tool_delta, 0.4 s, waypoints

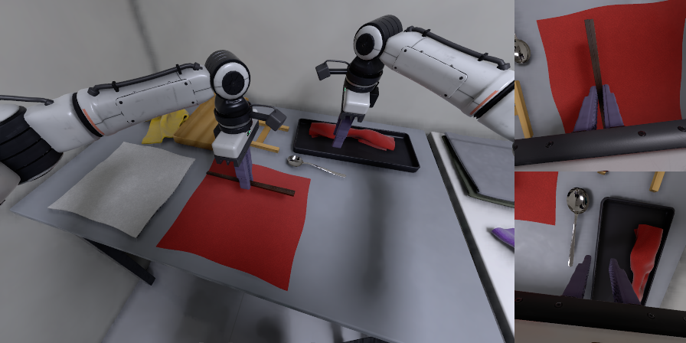R 229 379 470, 4 99 13, 27 -14 95, 35. L -27 404 331, 8 100 -2, -30 0 -95, 11. Base. Head 0 48. Camera 467, 0 74 67, 100 0 0

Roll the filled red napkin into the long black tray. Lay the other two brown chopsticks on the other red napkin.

R511488506504500501500 L501506509500500500498 B500500500
